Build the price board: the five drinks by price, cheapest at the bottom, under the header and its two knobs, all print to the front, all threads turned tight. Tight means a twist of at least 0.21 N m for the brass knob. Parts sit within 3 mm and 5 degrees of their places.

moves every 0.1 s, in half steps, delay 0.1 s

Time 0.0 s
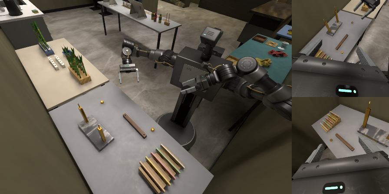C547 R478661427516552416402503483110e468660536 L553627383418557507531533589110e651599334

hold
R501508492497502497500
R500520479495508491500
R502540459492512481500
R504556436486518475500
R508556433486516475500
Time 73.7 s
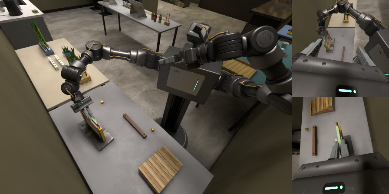C547 R427678362550574454433500426008e421618453 L524580372430557544568533565110e624577325

R501512502
R503508497
R505504496
R505504496499500498500
R502504499497500497500
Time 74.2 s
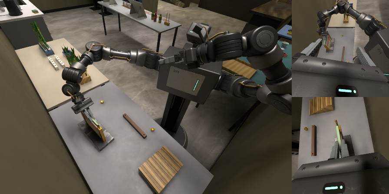C547 R428681361550574454433500426008e421619452 L524580372430557544568533565110e624577325

R498506501496500495500
R498506501496500495500
R498504501
R500502500499500498500
hold
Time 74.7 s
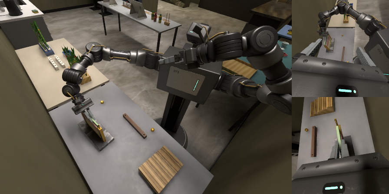C547 R427682361552571453433500426008e420621453 L524580372430557544568533565110e624577325

hold
hold
R501510502
R501522502
R501528502
R500524500
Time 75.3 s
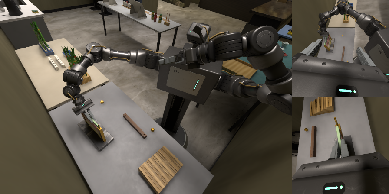C547 R428685361552571452432500426008e420622453 L524580372430557544568533565110e624577325

R500520500
R500514500
hold
hold
R500502500500500500517
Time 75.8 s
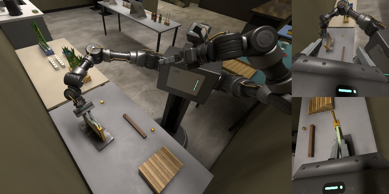C547 R427689361552571452433500426008e420624453 L524580372430557544568533565110e624577325

hold
hold
hold
R503494500
R503478500
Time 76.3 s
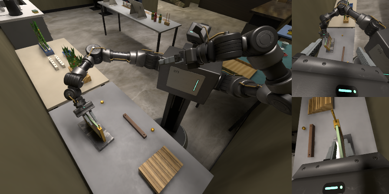C547 R427689361552571452433500426025e420624453 L524580372430557544568533565110e624577325

R504458502500500500505
R528440508500502500500
R557436515499502498515
R587456526499504498500
R602484531499504498507
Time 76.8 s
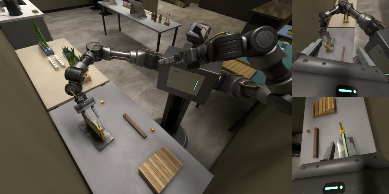C547 R433679363552571452432500427040e420621458 L524580371430557544568533565110e624577325

R608514532497504497500
R607534530497504497504e502520546
R601550530
R597560528497502497500
R591570527497502497500
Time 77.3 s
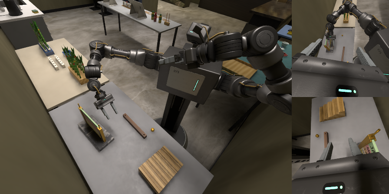C547 R459682371550569449429499429051e421626470 L524580372430557544568533565110e624577325

R587574526499504496500
R584580525
R580582524499502498500
R573578522499502498500
R562568518499504498500
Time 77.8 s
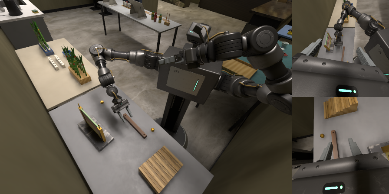C547 R481701377551568447427500431051e420633468 L524580372430557544568533565110e624577325

R549554514e497522469
R532536510e498516479
R515518506e499510490
Re500504497
hold
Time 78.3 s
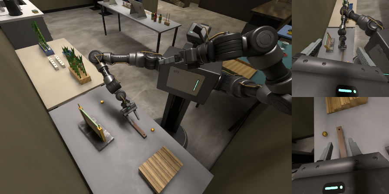C547 R492713381550567445426500432051e420639462 L524580372430557544568533565110e624577326

R500500500
hold
R500496500 L500496500
R500486500e501488502 L500486500e499486498
R500470500e500472500 L501472502e499472498
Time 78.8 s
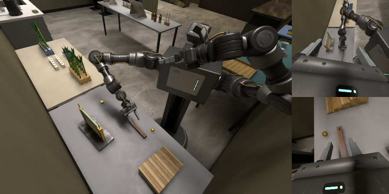C547 R492713381550567445426500432051e420639462 L524579372430557544568533565110e624577325

R500456500e500458500 L501456502e500458500
R501448502e500452503 L503446500e500450506
R501446502e500450503 L500444500e500448506
R500452500e500454500 L500454500e498454501
R500454500e500456500 L500456500e500456500
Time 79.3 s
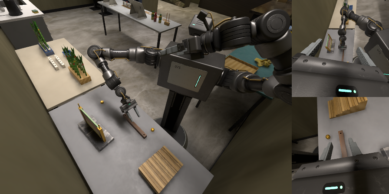C547 R492702381550567445426500432051e420629462 L525568372430557544568533565110e624566326

R500456500e500458500 L500458500e500458500
R500458500e500458500 L500458500e500458500
R500460500e500458500 L500458500e500458500
R500460500e500458500 L500458500e502458499
R500458500e500458500 L500456500e502456499
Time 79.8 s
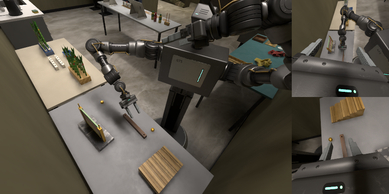C547 R492691381550567445426500432051e420618462 L524557372430557544568533565110e624555326

R502462499e500458497 L502462499e500460494
R502470499e500464494 L502472499e499468493
Re499482498
hold
hold
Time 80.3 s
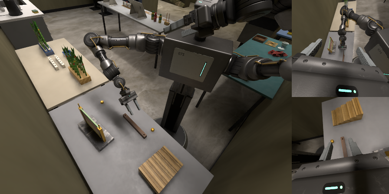C547 R492683380550567445426500432051e420609462 L525549372430557544568533565110e624547325

hold
hold
L501498502
R500508500
R500524500
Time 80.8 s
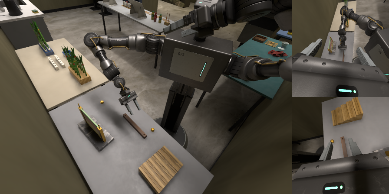C547 R492683381550567445426500432051e420609462 L524550372430557544568533565110e624547325

R501548502
R500572500
R498590501e505544469
R498598501e508554472
R500594500e510558478
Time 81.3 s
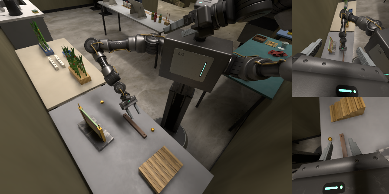C547 R492697381550567446426500432051e420616457 L524549372430557544568533565110e624547325

R501586502
R501566502
R500546503
R498526501
R500512500
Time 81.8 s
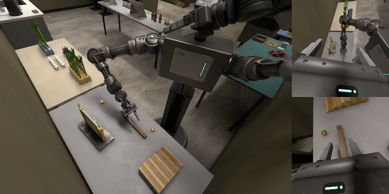C547 R492716381550567445426500432051e423628453 L524549372430557544568533565110e624547325

hold
hold
R500498500
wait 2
R502516499
R502536499
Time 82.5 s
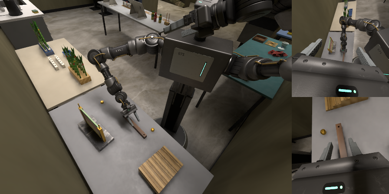C547 R492718381550567445426500433051e423629452 L524549372430557544568533565110e624547325

R502550499
R502552499
R502546499
R501536502
R500520500
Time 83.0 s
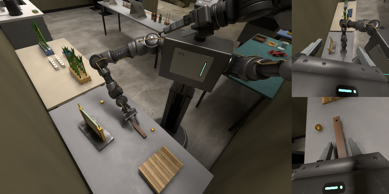C547 R492729380550567445426500432051e426636449 L524549372430557544568533565110e624547325

hold
hold
R501500502500500500460
R500500503500500500460
R498500501500500500460
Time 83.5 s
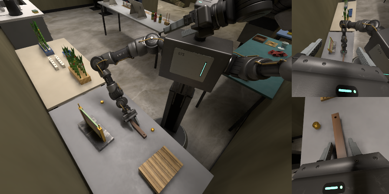C547 R492731380550567445426500433043e427638448 L524549372430557544568533565110e624547325

R500498500500500500465
hold
hold
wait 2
R500480500
R494460500
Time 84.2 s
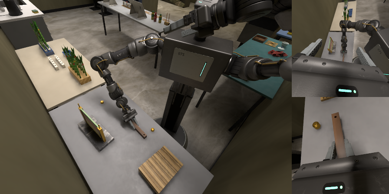C547 R492731380550567445426500432026e427638448 L524549372430557544568533565110e624547325

R473436496e480448520
R448422491500498500500e476432528
R430418489500496500500e477424538
R422420488e484432540
R416422487500496500500
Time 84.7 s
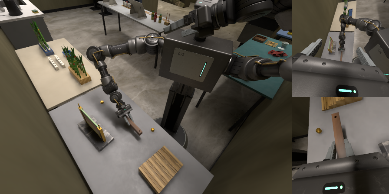C547 R481714379551567446427500431026e422625454 L524549372430557544568533565110e624547325

R416424487
R416424487500496500500
R416424487
R417424486500498500500
R416424485500496500500
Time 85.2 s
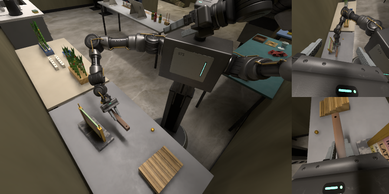C547 R460695375552567447429500430026e420612464 L524549372430557544568533565110e624547325

R416424485
R417424486500496500500
R417426486
R417428486500498500500
R423430487498498501500
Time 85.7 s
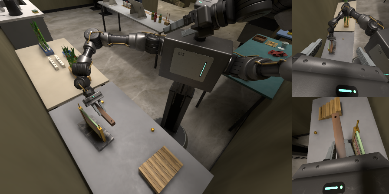C547 R438676372554567449431500428026e420604466 L524549372430557544568533565110e624547325

R436442489498496501500e501468473
R457474492
R475502495
R490514498
hold
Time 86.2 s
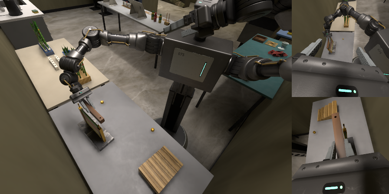C547 R426668370555567449432500426026e420599461 L524549371430557544568533565110e624547325

hold
hold
hold
hold
R496500493
R490500488
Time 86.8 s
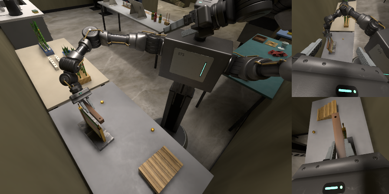C547 R426668370555567449432499426026e420599460 L524549372430557544568533565110e624547325

R484500482
R486502483
R491506486
R495508494
hold
